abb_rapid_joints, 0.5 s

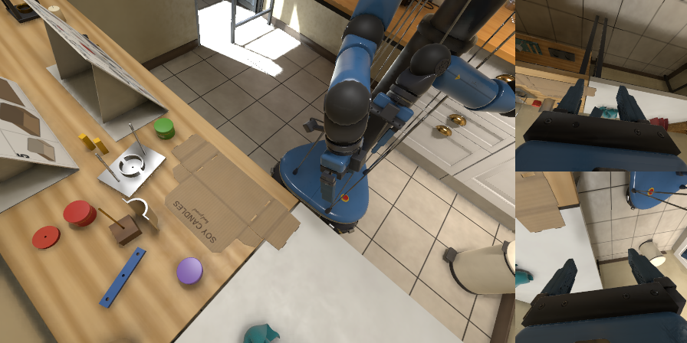R joints -17 21 83 22 -100 -68, 531 9 151, -4 38 -93, -100 0 5, 94. L joints -51 -11 120 -23 -89 48, 365 1 149, 50 0 -86, 0 100 0, 60. Torso joints 774. Base. Camera 896 -34 634, -45 -22 -87, -63 77 13
T_ROB_R: MoveAbsJ [-16.8,21.3,83.3,22.3,-99.7,-67.9], vmax, fine, tool0;
T_ROB_R: g_MoveTo 94.0;
T_ROB_L: MoveAbsJ [-51.1,-11.4,120.1,-23.2,-88.8,47.7], vmax, fine, tool0;
T_ROB_L: g_MoveTo 60.0;
Set_torso [773.6];
Set_base [0.0,0.0,0.0];

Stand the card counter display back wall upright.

T_ROB_R: MoveAbsJ [-16.7,21.3,83.1,22.4,-99.7,-68.0], vmax, fine, tool0;
T_ROB_L: MoveAbsJ [-51.1,-11.2,119.8,-23.2,-88.9,47.6], vmax, fine, tool0;
Set_base [68.3,-50.6,-0.4];
